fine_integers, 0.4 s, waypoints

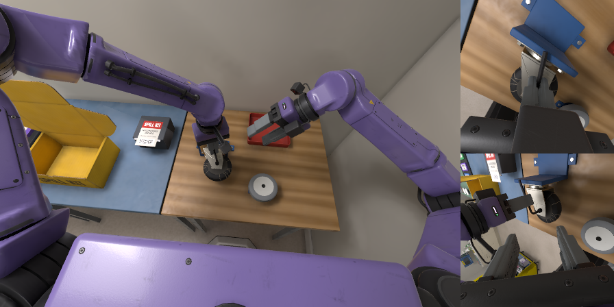R 422 -48 233, -12 70 -71, 12 -70 -71, 56. L 428 88 132, 0 1 -100, 40 -92 -1, 5. Base. Head 5 60. Camera 116 5 659, 49 4 -87, 9 -100 0
42176,-4849,23263,-23505,-1992,826,5648,42799,8809,13209,-30693,-6366,-20,480,0,0,0,873,10526

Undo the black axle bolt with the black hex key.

42178,-4830,23274,-23510,-1988,825,5648,41963,10045,13103,-28836,-12144,59,0,-2,0,4,873,10526
